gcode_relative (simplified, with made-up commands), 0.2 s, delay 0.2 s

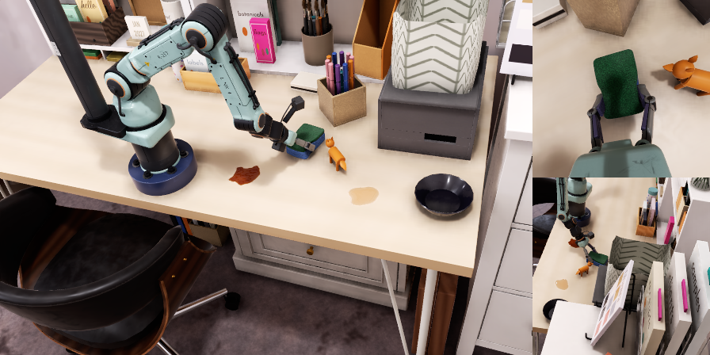R 191 -300 774, 64 -8 -77, -11 -99 0, 50. Camera -617 -797 1584, 57 44 -69, 49 -86 -15

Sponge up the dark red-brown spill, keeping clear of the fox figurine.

G91 G1 X0.0 Y0.2 Z1.2 A0.0 B0.0 C0.0 S48.1
